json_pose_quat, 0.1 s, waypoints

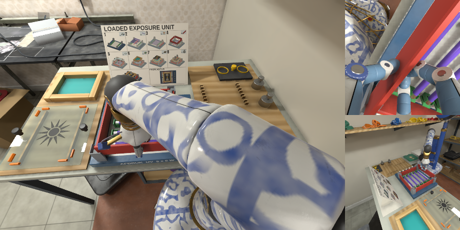R 244 232 115, 4 4 -100, 100 4 4, 2, tips 0 -12 144, 3 6 142, -6 6 142. Base. Head -5 53. Camera 14 145 580, 60 -5 -80, -9 -100 0
{"arm": {"position": [0.244, 0.232, 0.115], "rotation": [0.001, -0.693, -0.720, -0.027], "gripper": 0.002, "thumb": [0.000, -0.012, 0.144], "index": [0.003, 0.006, 0.142], "middle": [-0.006, 0.006, 0.142]}, "base": [0.000, 0.000, 0.000], "head": [-0.086, 0.926]}

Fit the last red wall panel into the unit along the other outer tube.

{"arm": {"position": [0.244, 0.232, 0.105], "rotation": [0.012, -0.694, -0.719, -0.040], "gripper": 0.049, "thumb": [0.000, 0.025, 0.111], "index": [-0.032, -0.019, 0.094], "middle": [0.032, -0.018, 0.094]}, "base": [0.000, -0.001, -0.001], "head": [-0.088, 0.926]}
